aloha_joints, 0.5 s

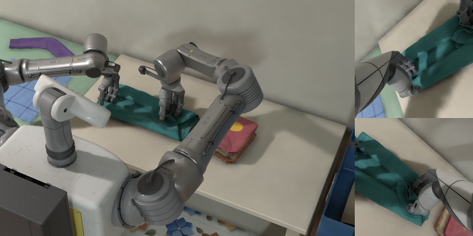R joints 99 33 -100 76 -83 63 -117, 622 10 839, -41 0 -91, 91 0 -41, 41, tips 14 22 134, 25 80 135, 7 78 135, -12 79 131. L joints 54 56 -50 115 66 -93 64, 599 227 832, -41 0 -91, -91 0 41, 41, tips 14 -22 134, 25 -80 135, 6 -79 135, -11 -79 132. Torso joints 608. Base. Camera -679 -626 2219, 66 30 -69, 43 -90 2
[0.947, 0.974, -0.878, 2.007, 1.156, -1.623, 1.112, 0.40, 0.014, -0.022, 0.134, 0.025, -0.080, 0.135, 0.006, -0.079, 0.135, -0.011, -0.079, 0.132, 1.723, 0.569, -1.750, 1.331, -1.448, 1.103, -2.050, 0.39, 0.014, 0.022, 0.134, 0.025, 0.080, 0.135, 0.007, 0.078, 0.135, -0.012, 0.079, 0.131, 0.608, 0.000, 0.000, 0.000]

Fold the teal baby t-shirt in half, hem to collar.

[0.864, 1.022, -0.880, 2.155, 0.927, -1.539, 1.190, 0.39, 0.014, -0.022, 0.134, 0.025, -0.079, 0.135, 0.007, -0.079, 0.135, -0.011, -0.080, 0.131, 1.803, 0.573, -1.808, 1.515, -1.689, 1.007, -1.749, 0.39, 0.014, 0.023, 0.134, 0.025, 0.079, 0.135, 0.007, 0.079, 0.135, -0.012, 0.079, 0.131, 0.608, 0.000, 0.000, 0.000]
